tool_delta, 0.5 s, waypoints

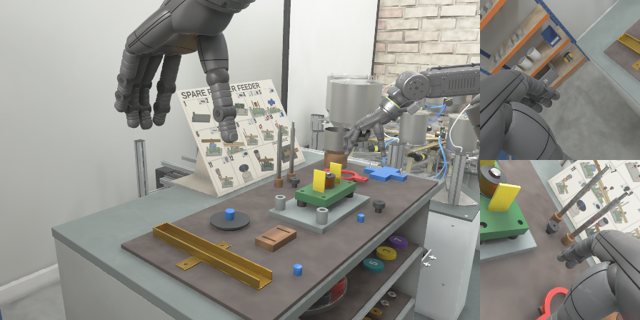R 330 286 1023, -2 100 -1, -99 -2 17, 80, tips 13 -8 104, 20 85 106, 5 86 106, -8 34 56, -18 33 50. L -46 72 355, 0 100 0, 75 0 -67, 81, tips 13 10 103, 18 -89 104, 3 -90 105, -11 -90 102, -24 -88 86. Base. Camera 397, 0 29 96, 100 0 0

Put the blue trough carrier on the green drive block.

R385420538502499498499t500500500i500501500m500500500l501500500 L501500500500500500500 B500500500
